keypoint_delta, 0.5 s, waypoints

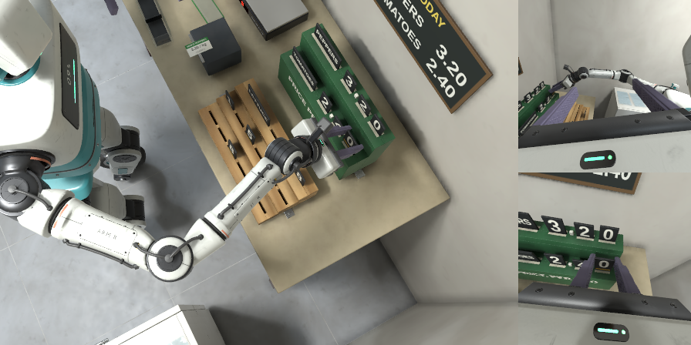R 240 1104 388, 68 64 36, 48 0 -88, 44. L -198 796 558, 42 20 -88, -81 -35 -47, 128. Base. Camera 1312, 1 96 27, 100 -2 0

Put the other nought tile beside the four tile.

R508511503506499491495499510 L500500500499500500500500499 B500500500
